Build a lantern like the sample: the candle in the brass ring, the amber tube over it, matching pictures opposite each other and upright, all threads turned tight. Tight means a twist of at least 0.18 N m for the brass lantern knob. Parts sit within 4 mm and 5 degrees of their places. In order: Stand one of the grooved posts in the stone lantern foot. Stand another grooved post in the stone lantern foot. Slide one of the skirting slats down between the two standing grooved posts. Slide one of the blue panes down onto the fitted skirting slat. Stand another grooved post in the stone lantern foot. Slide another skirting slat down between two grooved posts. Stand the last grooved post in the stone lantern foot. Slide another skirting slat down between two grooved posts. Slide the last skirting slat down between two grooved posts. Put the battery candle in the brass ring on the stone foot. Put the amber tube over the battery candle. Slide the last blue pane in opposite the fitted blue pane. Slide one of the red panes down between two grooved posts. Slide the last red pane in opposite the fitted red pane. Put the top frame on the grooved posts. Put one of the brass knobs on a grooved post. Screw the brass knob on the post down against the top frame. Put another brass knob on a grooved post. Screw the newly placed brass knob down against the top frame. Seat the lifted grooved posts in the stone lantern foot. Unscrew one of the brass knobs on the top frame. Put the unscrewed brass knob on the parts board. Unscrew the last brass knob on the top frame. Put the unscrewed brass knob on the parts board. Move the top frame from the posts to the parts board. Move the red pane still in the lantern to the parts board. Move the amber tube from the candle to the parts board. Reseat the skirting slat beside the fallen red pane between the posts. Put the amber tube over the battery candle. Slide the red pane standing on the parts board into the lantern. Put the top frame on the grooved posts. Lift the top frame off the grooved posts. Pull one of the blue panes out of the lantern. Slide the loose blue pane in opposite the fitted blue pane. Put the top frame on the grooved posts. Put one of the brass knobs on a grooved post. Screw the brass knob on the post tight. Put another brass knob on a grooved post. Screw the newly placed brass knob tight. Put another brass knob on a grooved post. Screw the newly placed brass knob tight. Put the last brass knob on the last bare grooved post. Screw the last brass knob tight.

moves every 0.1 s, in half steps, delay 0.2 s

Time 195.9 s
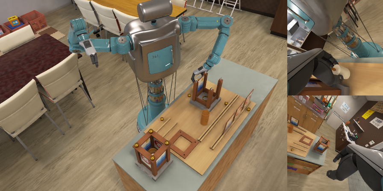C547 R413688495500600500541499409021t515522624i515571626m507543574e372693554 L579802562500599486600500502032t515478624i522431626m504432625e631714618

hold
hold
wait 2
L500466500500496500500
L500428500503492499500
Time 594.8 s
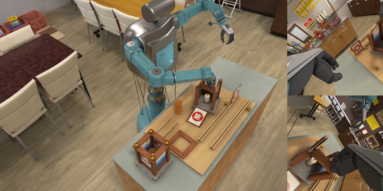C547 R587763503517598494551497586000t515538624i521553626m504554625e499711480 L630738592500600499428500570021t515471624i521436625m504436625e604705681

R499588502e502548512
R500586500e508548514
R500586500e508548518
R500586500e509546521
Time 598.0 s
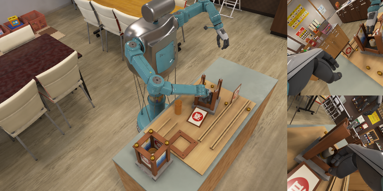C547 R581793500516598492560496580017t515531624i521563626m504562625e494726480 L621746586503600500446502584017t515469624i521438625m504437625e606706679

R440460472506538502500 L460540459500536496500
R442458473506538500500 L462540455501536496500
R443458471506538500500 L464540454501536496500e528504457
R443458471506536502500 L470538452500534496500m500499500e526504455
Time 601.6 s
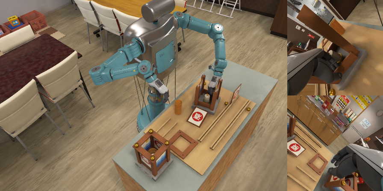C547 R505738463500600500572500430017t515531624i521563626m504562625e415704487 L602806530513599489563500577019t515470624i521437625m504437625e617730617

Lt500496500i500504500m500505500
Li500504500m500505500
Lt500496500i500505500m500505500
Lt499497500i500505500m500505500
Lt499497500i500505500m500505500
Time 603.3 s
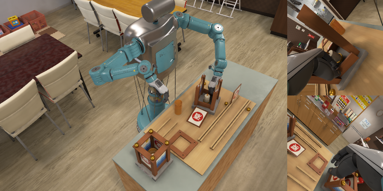C547 R505738463500600500572500430017t515531624i521563626m504562625e415704487 L602806530513599489564500577000t515462624i521447625m504447626e617730617

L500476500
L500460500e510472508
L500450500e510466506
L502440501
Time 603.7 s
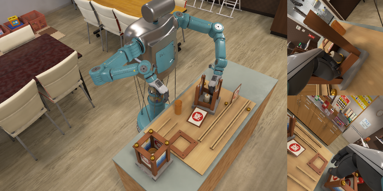C547 R505738463500600500572500430017t515531624i521563626m504562625e415704487 L601802530514599489564500577000t515462624i521447625m504447626e617729618

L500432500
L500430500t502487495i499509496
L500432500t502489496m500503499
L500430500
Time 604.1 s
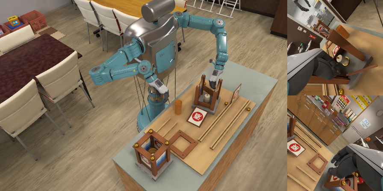C547 R505738463500600500572500430017t515531624i521563626m504562625e415704487 L601789530514598489564500577000t515458623i521449624m505451624e619721620

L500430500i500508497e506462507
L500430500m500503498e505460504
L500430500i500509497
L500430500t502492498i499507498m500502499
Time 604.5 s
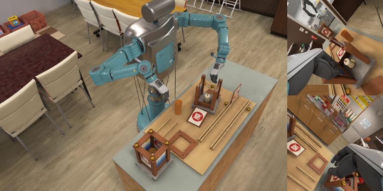C547 R505738463500600500572500430017t515531624i521563626m504562625e415705487 L602774530514598489563500577000t515458623i521449625m504451624e621714622

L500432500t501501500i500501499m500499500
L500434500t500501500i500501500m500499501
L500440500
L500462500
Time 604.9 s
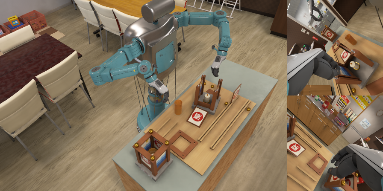C547 R505738463500600500572500430017t515531624i521563626m504562625e415705487 L602759530514598489563500577000t515459623i521449625m504451624e621707623

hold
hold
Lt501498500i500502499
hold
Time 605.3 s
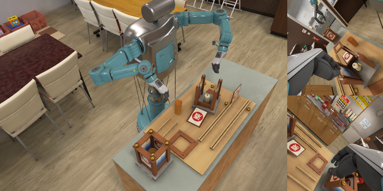C547 R505738463500600500572500430017t515531624i521563626m504562625e415705487 L602753530514599489563500577000t515460623i521449625m504450625e621704623

hold
L519522523501488503500
L538542545500474504500t500501500i500498500m500497500
L548556558500466506500t500509501i500490501m500489501
L548562558499464508500t500515501i500484501m500482501
L543566554501462509500t500514500i500484500m500485500
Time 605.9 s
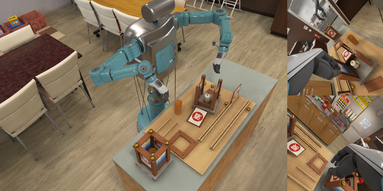C547 R505738463500600500572500430017t515531624i521563626m504562625e415705487 L605757535513599491556500583000t515460624i522449625m504450625e622706628

L537566547502462507500t500509500m500490500
L530566540502462507500e494516536
L520570531502462507500m500498500e495518524
L505574515502462507500e497524507
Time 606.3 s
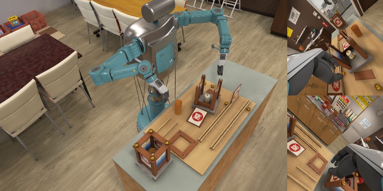C547 R505738463500600500572500430017t515531624i521563626m504562625e415705487 L615771546509599494531503595027t515474624i522433625m504433625e621711642

L488578497500462506500
L469582479499462508500
L460584469499464508500
L468584472500468506500
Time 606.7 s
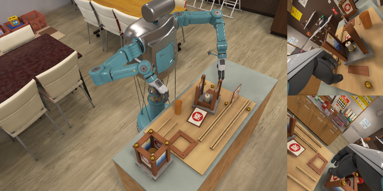C547 R505738463500600500572500430017t515531624i521563626m504562625e415705487 L616787550505600497504503600030t515476624i522431625m504431625e620717644

L481582482500474504500
L492574493499484502500
L496562499
L500536500
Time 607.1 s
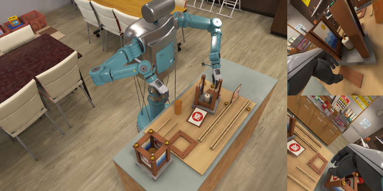C547 R505738463500600500572500430017t515531624i521563626m504562625e416705487 L609805545500600498480502598030t515476624i522431625m504431625e618731636

hold
L500500500
L500500500
hold
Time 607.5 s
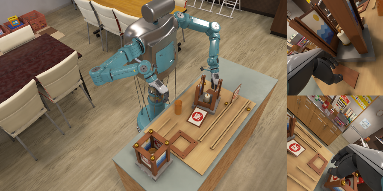C547 R505738463500600500572500430017t515531624i521563626m504562625e415705487 L609813544500600497478503597030t515476624i522431625m504431625e616736635

L500500500
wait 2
L500514500
L500526500
L500526500
L501520498500498500500e497504490
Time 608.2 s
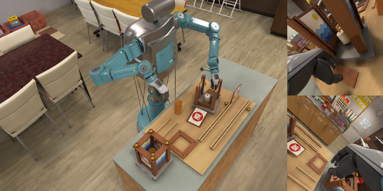C547 R505738463500600500572500430017t515531624i521563626m504562625e415705487 L609815544500600497478503597030t515476624i522431625m504431625e616737635

L500516500e499502491
L500510500e498504495
Le498504499
hold
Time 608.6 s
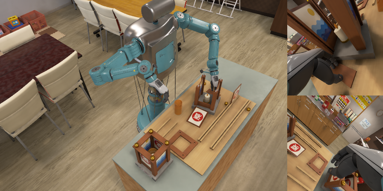C547 R505738463500600500572500430017t515531624i521563626m504562625e415705487 L609819544500600497477503597031t515476624i522431625m504431625e615738633

hold
Lt501499500
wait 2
L509506499500494500500
L518504498500486500500
L525504497500480500500
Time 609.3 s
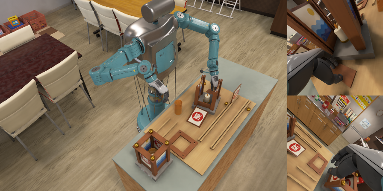C547 R505738463500600500572500430017t515531624i521563626m504562625e415705487 L609819544500600498477502597030t515476624i522431625m504431625e615738633

L527504496500478500500
L527504496501476498500
L524504499501474498500t498498500
L523504501498474499500
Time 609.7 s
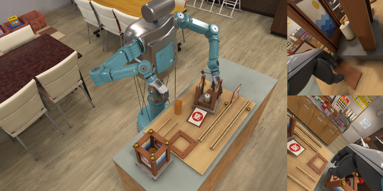C547 R505738463500600500572500430017t515531624i521563626m504562625e415705487 L613819543500600498465502594031t517476625i522431625m504431625e614740633

L522502500498474499500
L520502499501476498500t499500500
L520500499501476498500t500501500i499499500
L517500500500476500500
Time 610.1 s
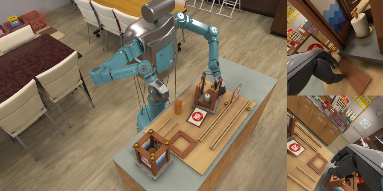C547 R505738463500600500572500430017t515531624i521563626m504562625e415705487 L618819543501600498448502586029t515475625i522431625m504431625e613743632

L517502500500476500500
L515500500500476500500
L514498497500474500500
L513500499500474500500
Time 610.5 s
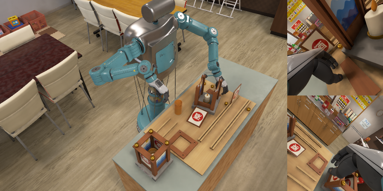C547 R505738463500600500572500430017t515531624i521563626m504562625e415705487 L622819543501600498434502575030t515475625i521430625m504431625e612745631

L515502500500476500500
L515500500500476500500e498502484
L515500500501478498500
L509500499501486498500
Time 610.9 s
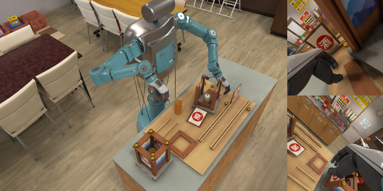C547 R505738463500600500572500430017t515531624i521563626m504562625e415705487 L625819543501600498421502562030t515475625i521430625m504431625e610747628

hold
hold
L500488500
L500476500
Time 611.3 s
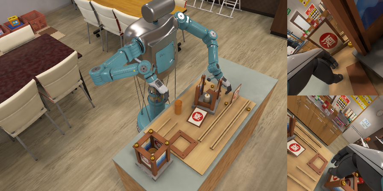C547 R505738463500600500572500430017t515531624i521563626m504562625e415705487 L627819543502600499415502553030t515475625i521430625m504431625e610748626

L500464500
L500458500
L500454500
L500458500
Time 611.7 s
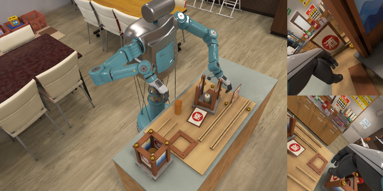C547 R505738463500600500572500430017t515531624i521563626m504562625e415705487 L627815543502600499415502553030t515475625i521430625m504431625e611746627

L500474500
hold
hold
hold
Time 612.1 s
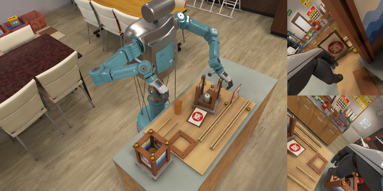C547 R505738463500600500572500430017t515531624i521563626m504562625e415705487 L627807543502600499415502553030t515475625i521430625m504431625e613743628

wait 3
L500482500
L500464500
L500472500
L500490500
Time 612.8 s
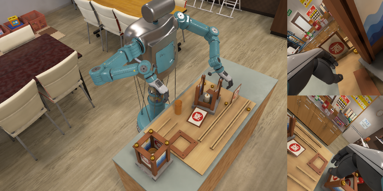C547 R505738463500600500572500430017t515531624i521563626m504562625e415705487 L627804543502600499415502553030t515475625i521430625m504431625e613742629

hold
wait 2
Lt500504501i500495502m500504498
Lt500515502i499483503m500517486
Lt500527501i496474501m501524469
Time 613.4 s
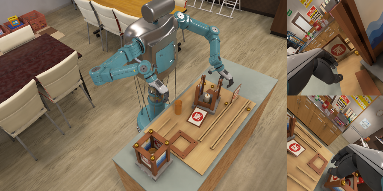C547 R505738463500600500572500430017t515531624i521563626m504562625e415705487 L627802543502600499415502553030t515475625i521430625m504431625e614741629

Lt500531498i495471497m502521460
Lt501523496m501508468
Li498490497m501502480
Lm500500490
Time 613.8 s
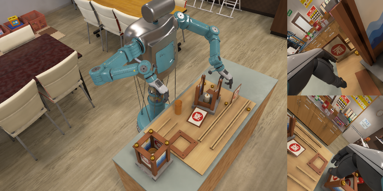C547 R505738463500600500572500430017t515531624i521563626m504562625e415705487 L627802543502600499415502553055t515500626i517405627m505455596e614741629

hold
Lm500500498
hold
hold
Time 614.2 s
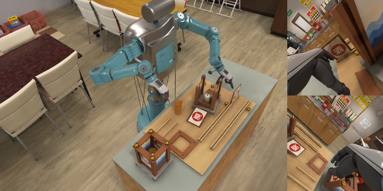C547 R505738463500600500572500430017t515531624i521563626m504562625e415705487 L627802543502600499415502553071t516512623i515394624m506457575e614741629

L498500499500502500500t500498501
L488502502500512500500t500488502i500506502e505492509
L479502505500522500500t500483502i500511502e506488517
L476502508500528500500i500512501
L476504508500528500500t499490500i499511500
L474506507499528502500t499490499i499510499
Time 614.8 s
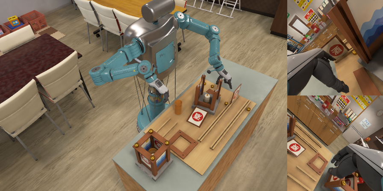C547 R505738463500600500572500430017t515531624i521563626m504562625e415705487 L625802543502600499420502560059t516502625i516400626m506457574e614740630

L474504507499528502500t500489500i500511500
L474502507500530500500t500489500i500511500
L474502507500530500500t500490500i500512500
L474502507500528500500t500491500i500512500
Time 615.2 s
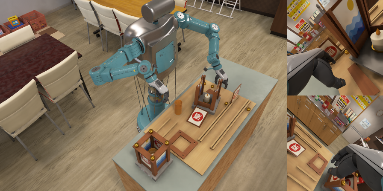C547 R505738463500600500572500430017t515531624i521563626m504562625e415704487 L619803545501600498434502575038t515489624i515415625m506457574e615739635

L476502508500528500500t500491500i500512500
L474502505500528500500t500495500i500505500
L474504505499528502500t500497499i500506499m500500499
L474504507500528500500t500499500i500503500m500499500
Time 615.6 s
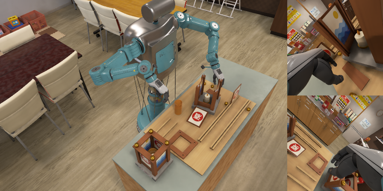C547 R505738463500600500572500430017t515531624i521563626m504562625e415704487 L613803546501600498452503588020t515477625i515429626m506457574e615737639

L476502508500528500500t500498500m500499500
L476502508500528500500t501493499i501507499m500500499
L474502505500528500500t500499500i500501500m500501500e508482501
L474504505502528501500t500494499i500506499m500500499
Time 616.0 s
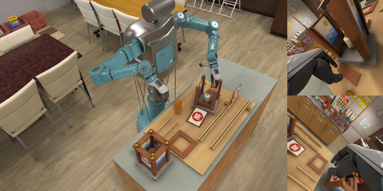C547 R505738463500600500572500430017t515531624i521563626m504562625e415704487 L608804548501600497471503596015t515474624i515433626m506456574e616735641

L474504505501528503500t499501500i499498500m500500501
L474504507499528502500
L476506508500528500500
L476516506500526500500
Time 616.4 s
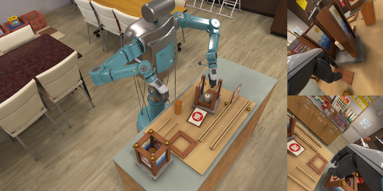C547 R505738463500600500572500430017t515531624i521563626m504562625e415705487 L602804549500600498492502600007t515469624i515438625m506456573e617732641

L479530505500524500500
L486540503500516500500
L493542502500508500500
L497528501
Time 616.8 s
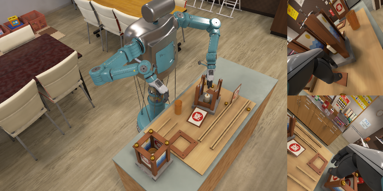C547 R505738463500600500572500430017t515531624i521563626m504562625e415705487 L597808550500600497511503599011t515471624i515436625m506456574e618731639

hold
hold
L500500500
hold
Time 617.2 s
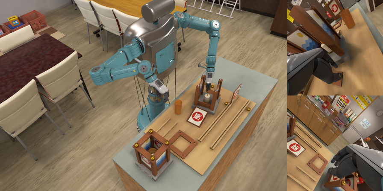C547 R505738463500600500572500430017t515531624i521563626m504562625e415705487 L596814550500600497515503599011t515471624i515436625m506456574e617734638

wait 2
L500512500
L499524502
L499526502502500501500
L500520500
L501514498
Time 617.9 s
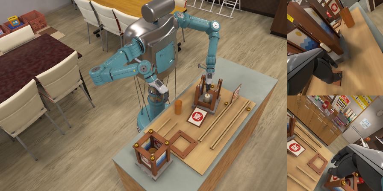C547 R505738463500600500572500430017t515531624i521563626m504562625e415705487 L596816550500600497515503599011t515471624i515435625m506456574e616735637

L500512500
hold
hold
hold
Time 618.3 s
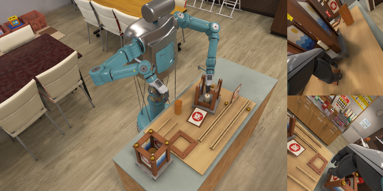C547 R505738463500600500572500430017t515531624i521563626m504562625e415705487 L596820550499600498515502599011t515471624i515435625m506456574e616737636

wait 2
L500502500504500500500
L501504498509500499500
hold
Li500499501
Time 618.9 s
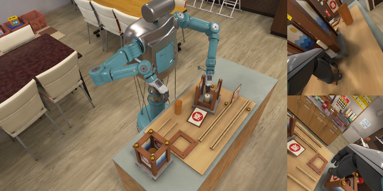C547 R505738463500600500572500430017t515531624i521563626m504562625e415705487 L596820550499600500515500599011t515471624i515436625m506456574e616737636

hold
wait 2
L506502500
L513502499500498500500i499497500
L519502495501496498500
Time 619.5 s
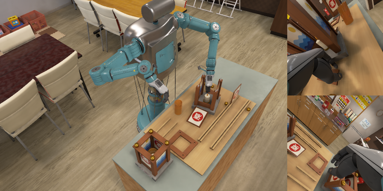C547 R505738463500600500572500430017t515531624i521563626m504562625e415705487 L596820550500600502515498599010t515471624i515436625m506456574e616736634

L522502494500494500500
L522500494500492500500
L522500494500490500500
L520502493500488500500t500497500i500502500
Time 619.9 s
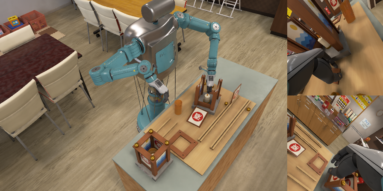C547 R505738463500600500572500430017t515531624i521563626m504562625e415705487 L600820549500600502512498599011t515471624i515435625m506456574e616736634

L521502491500486500500t501493498i501508498m500500497
L521500491500484500500t501492498
L522500494501484498500t501496499i501504499m500500497
L520500493500484500500t500500501i500500501m500500497
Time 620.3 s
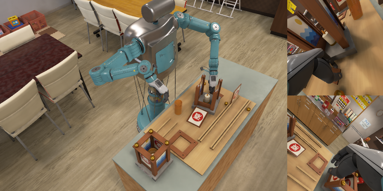C547 R505738463500600500572500430017t515531624i521563626m504562625e415705487 L604820548499600502504498600008t515469624i515437625m506456574e616737633

L520500493500482500500t500502501i500498501m500500497
L522500494500482500500t499502501m500500497
L522502494500482500500
L520502493500482500500
